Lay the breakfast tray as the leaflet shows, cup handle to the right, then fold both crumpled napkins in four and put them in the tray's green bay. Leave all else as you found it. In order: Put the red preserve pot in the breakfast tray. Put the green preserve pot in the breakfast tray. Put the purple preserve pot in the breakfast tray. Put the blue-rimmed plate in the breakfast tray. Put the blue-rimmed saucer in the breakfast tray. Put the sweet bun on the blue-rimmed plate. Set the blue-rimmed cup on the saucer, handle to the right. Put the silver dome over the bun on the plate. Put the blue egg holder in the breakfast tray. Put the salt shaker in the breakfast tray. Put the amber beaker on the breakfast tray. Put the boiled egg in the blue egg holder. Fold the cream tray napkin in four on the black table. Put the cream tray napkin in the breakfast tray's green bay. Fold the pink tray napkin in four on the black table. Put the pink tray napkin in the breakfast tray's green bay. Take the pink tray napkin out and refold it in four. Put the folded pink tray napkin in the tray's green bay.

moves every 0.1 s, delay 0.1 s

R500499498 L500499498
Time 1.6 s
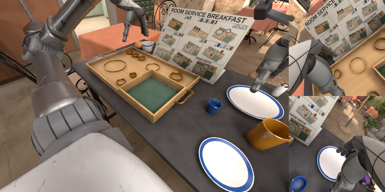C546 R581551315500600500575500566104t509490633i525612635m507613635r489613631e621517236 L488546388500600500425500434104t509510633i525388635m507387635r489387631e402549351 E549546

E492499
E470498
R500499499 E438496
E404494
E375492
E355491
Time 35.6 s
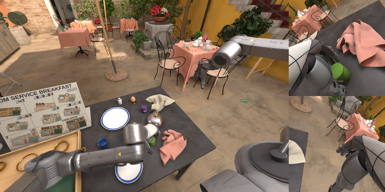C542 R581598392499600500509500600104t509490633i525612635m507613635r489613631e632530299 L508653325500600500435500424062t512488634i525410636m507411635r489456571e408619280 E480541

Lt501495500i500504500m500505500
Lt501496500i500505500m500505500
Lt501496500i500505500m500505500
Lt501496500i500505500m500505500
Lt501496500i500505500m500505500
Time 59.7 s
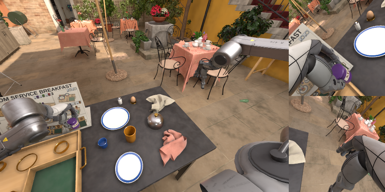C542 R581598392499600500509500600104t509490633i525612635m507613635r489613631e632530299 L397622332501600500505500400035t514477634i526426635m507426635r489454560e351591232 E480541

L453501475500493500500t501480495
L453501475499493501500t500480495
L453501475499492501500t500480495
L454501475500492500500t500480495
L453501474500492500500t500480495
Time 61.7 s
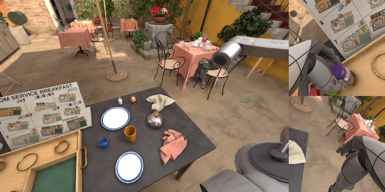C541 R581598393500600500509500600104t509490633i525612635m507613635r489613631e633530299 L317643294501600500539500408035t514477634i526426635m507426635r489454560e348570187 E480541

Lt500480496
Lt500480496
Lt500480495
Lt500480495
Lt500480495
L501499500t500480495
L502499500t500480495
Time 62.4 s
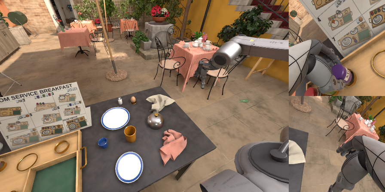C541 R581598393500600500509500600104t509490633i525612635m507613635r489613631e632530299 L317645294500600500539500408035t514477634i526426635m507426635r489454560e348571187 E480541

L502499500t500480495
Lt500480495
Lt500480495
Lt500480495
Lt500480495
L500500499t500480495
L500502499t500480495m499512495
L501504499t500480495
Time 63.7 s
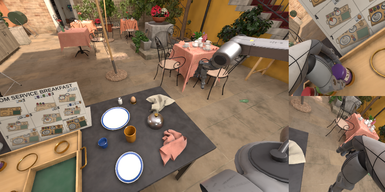C541 R581598392500600500509500600104t509490633i525612635m507613635r489613631e632530299 L318648294500600500539500408035t514477634i526426635m507427635r489454560e349575188 E480541

L500505499t500479495
L500505499t500479495
L500504499t500479495
L500502499t500479495
L501501499t500479495
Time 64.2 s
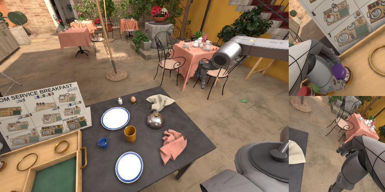C541 R581598393500600500509500600104t509490633i525612635m507613635r489613631e632530299 L317651294500600500539500408035t514477634i526426635m507427635r489454560e349577188 E480541

Lt500479495
Lt500479495
Lt500480495
L500499499t500479495
Lt500479495
Lt500480495
Lt499480495
Lt499479495
Lt500489498i499504499m500506498
Lt500499500i500500501m500501500
Lt500501500i500499500m500499500
hold
Lt500501500i500499500m500499500
Li500499500m500499500
Lt499504500i500494500m500495500r500500501
Lt499507500i500490500m500489500r500502505
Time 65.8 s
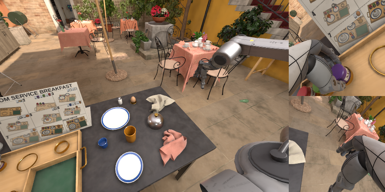C541 R581598393500600500509500600104t509490633i525612635m507613635r489613631e632530299 L317651294500600500539500408040t514480634i526424636m507424635r489454560e349577188 E480541

Lt499509500i500488500m500488500r500501506
Li500491500m500490500r500501506
Lt500503500m500495500r500501506
Lr500501505
hold
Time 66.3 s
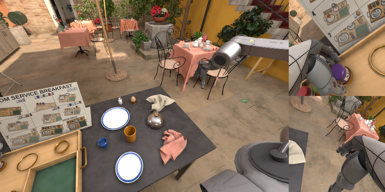C541 R581598393500600500509500600104t509490633i525612635m507613635r489613631e632530299 L317651294500600500539500408062t512489634i526411636m507410635r489456570e349577188 E480541

Lt500499500
hold
hold
Le498494503
Le495482506
Le493475510
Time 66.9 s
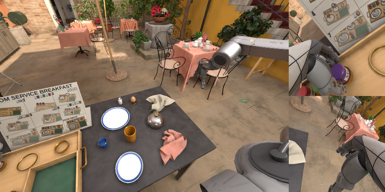C541 R581598393500600500509500600104t509490633i525612635m507613635r489613631e632530299 L318651294500600500539500408061t512488634i526411636m507410635r489456571e348573189 E480541

Le493474512
Le494475512
Le495477512
Lt500501500i500499500m500499500e496481511
L501495499t499504500i500495500m500496500
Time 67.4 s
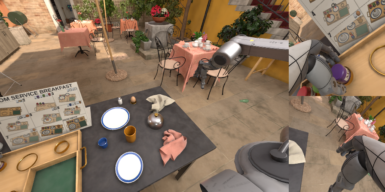C541 R581597392500600500509500600104t509490633i525612635m507613635r489613631e632530299 L317651294500600500539500408062t512488634i526410636m507410635r489456571e345560194 E480541

L501490499t499508500i500492500m500492500
L501479498t498510500i500490500m500490500
L502469498t498511500i500489500m500489500
L507460500t498511499i500489499m500489500
L514455503t498511499i500489499m500489500
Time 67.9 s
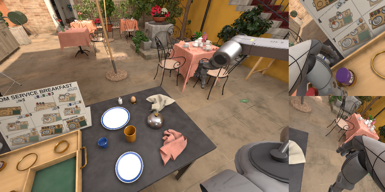C541 R581597392500600500509500600104t509490633i525612635m507613635r489613631e633530299 L319637294500600500539500408093t510503634i526394635m507394635r489456571e346550192 E480541

L526462507499503500500
L539475509499509500500
L547487511500512499500
L550493512500511499500
L552496513500510499500
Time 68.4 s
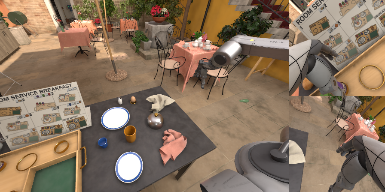C541 R581597393500600500509500600104t509490633i525612635m507613635r489613631e632530299 L338627299500600500526500403104t509509633i526388635m507389635r489456571e346543192 E480541

L552497513500511500500
L552497512500511500500
L552497511500511499500
L552497511500511499500
L552498509500510499500
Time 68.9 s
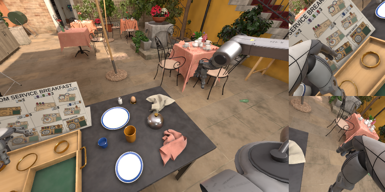C541 R581597392500600500509500600104t509490633i525612635m507613635r489613631e632530299 L367626306499600500505500400104t509509633i526388635m507389635r489456571e345551197 E480541

L552498508500510499500
L553498507500511499500e497521521
L553499505500511500500
L553499504500511500500
L553500503500511499500
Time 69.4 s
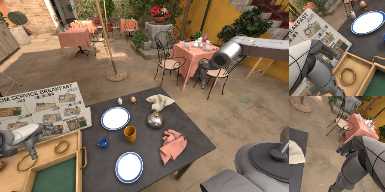C541 R581598392500600500509500600104t509490633i525612635m507613635r489613631e632530299 L394626309499600500487499401104t509509633i526388635m507389635r489456571e343564208 E480541

L553499502500511499500e501521531
L545500502500509500500e499493536
L528499500500506500500e497456533
L515499499500504499500e498440527
L510499497e502444524
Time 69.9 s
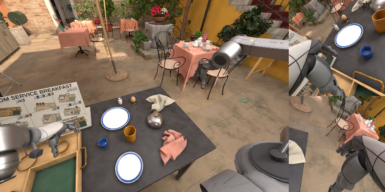C542 R581598392500600500509500600104t509490633i525612635m507613635r489613631e632530299 L411626310499600500474499403104t509509633i526388635m507389635r489456571e343555224 E480541

L510499497500502499500e504459522
L511499497500502499500e505472520
L512500498500503499500e506480520
L513499499500503499500e506480521
L526500498500506500500e512473537
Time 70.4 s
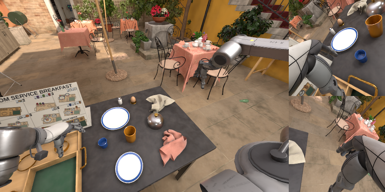C542 R581598392500600500509500600104t509490633i525612635m507613635r489613631e632530299 L417626310500600500471500404104t509509633i526388635m507389635r489456571e345540234 E480541

L542500497500509500500e521466556
L551501496500511500500e530465566
L553501495499511500500e535471566
L553502493499512500500e537480562
L552503492499512500500e538489557
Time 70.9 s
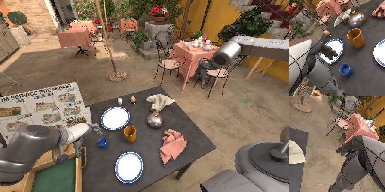C542 R581598392499600500509500600104t509490633i525612635m507613635r489613631e632530299 L441627308499600500454500411104t509509633i526388635m507389635r489456571e360526264 E480541

L551506490500512499500e539497552
L550508489500511499500e540503549
L549511485500509499500e544507548
L547514481500507499500e547513546
L543519477500507500500e545523541
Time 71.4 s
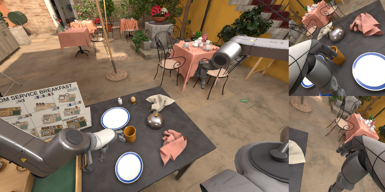C542 R581598392500600500509500600104t509490633i525612635m507613635r489613631e632530299 L467632301500600500439500421104t509509633i526388635m507389635r489456571e382528290 E480541

L539523475500507500500e539535534
L529527478500505499500e529540525
L519529485500503499500
L509526492
L503520496
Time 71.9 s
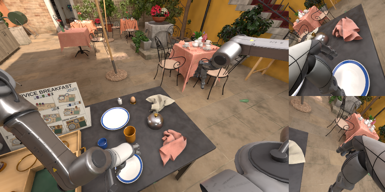C542 R581598392499600500509500600104t509490633i525612635m507613635r489613631e632530299 L480646293500600499433499426104t509509633i526388635m507389635r489456571e396546302 E480541

L499511499
L499504499
hold
hold
hold
hold
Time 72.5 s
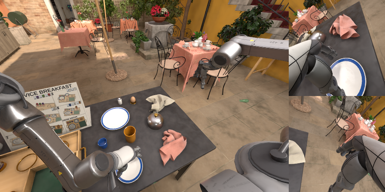C542 R581598392499600500509500600104t509490633i525612635m507613635r489613631e632530299 L481649293500600499433499425104t509509633i526388635m507389635r489456571e396549302 E480541

L498500499
hold
hold
L499499498
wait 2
Lt500502499i500496498m500498499r500500501
Lt499511495i499486493m500491495r499498510
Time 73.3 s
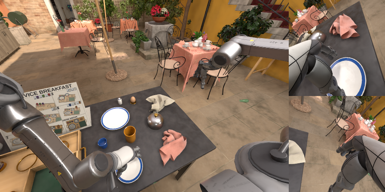C542 R581598392499600500509500600104t509490633i525612635m507613635r489613631e632530299 L480649293500600499433499425104t509509633i526388635m507389635r489456571e395550302 E480541

Lt498521490i499478487m500485491r498481538
Lt497526484i499476481m499478484r498436548
Lt498520486i499485487m499480484r498407527
Li500490489r502424502
Lt500504496m500491492r502462489
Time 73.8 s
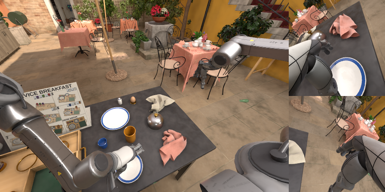C542 R581598392499600500509500600104t509490633i525612635m507613635r489613631e632530299 L480649293500600499433499425104t506537617i525362616m506364618r487382621e395550302 E480541

Lr502486492
Li500501501m500500501r500497500
L500501499t500498501i500504505m500504505r500502504
L500503499
L500505499t500497501i500505505m500505505r500506505e502502502
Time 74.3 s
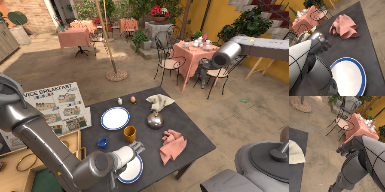C542 R581598392499600500509500600104t509490633i525612635m507613635r489613631e632530299 L480649293500600499433499425104t506538616i525360615m506361616r489362613e395550302 E480541

L499508499501501500500t501495503i500506505m500506505r500504503
L500511499t501495503i500505504
L500513498t500498502i500502501m500501500
L500512499t499495503i500504502m500502501
L499510499t500499502i500501500m501500500
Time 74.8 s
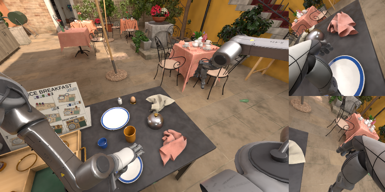C542 R581598392499600500509500600104t509490633i525612635m507613635r489613631e632530299 L480655293500600500433500426104t506532620i525367621m506367621r489366617e396555302 E480541

L499507499m500501501
L500505499t500501501i500499500e501505500
L500503499e502501501
Le502499501
hold
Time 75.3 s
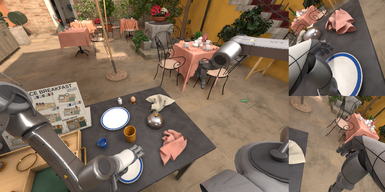C542 R581598392499600500509500600104t509490633i525612635m507613635r489613631e632530299 L480658293500600500433500426104t506531622i525368621m506368622r489366617e396558302 E480541

hold
L499500499500500499500
L499501499499500498500
L499503499498500498500
L499504499497500497500
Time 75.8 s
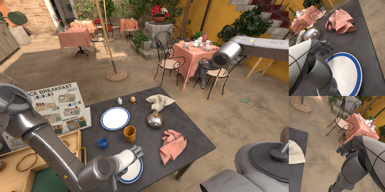C542 R581598392499600500509500600104t509490633i525612635m507613635r489613631e632530299 L480658293501600499433500426104t506531622i525368621m506368622r489366617e395559302 E480541

L499505499497500496500
L499504499497500496500
L499503499498500497500
L499502499498500498500
hold
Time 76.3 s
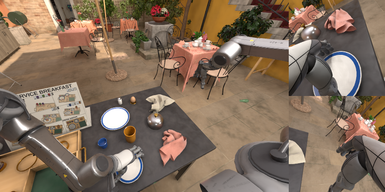C542 R581598392499600500509500600104t509490633i525612635m507613635r489613631e632530299 L480661293507600494433500426104t506531622i525368621m506368622r489366617e390562299 E480541

hold
hold
Lt500499501i500502501m500501501r500502501
Lt501494504i500505504m500505504r500505504
Lt501490505i500508507m500508507r500508507
Lt501488506i500510508m500511508r500510508
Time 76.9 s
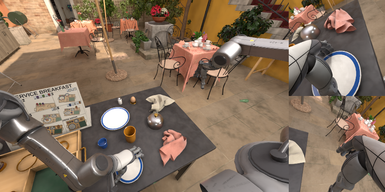C542 R581598392499600500509500600104t509490633i525612635m507613635r489613631e632530299 L480661293507600493433500426104t507527625i525372625m506372626r489371621e390562299 E480541

L500500499t500497502i500512507m500511507r500511508
Lt499505498i500507504m500501500
Lt499499501i500504501m500502499r500502501
Lt499489505i499506501m500501498r500503501
Lt499481508i499507501m500505500
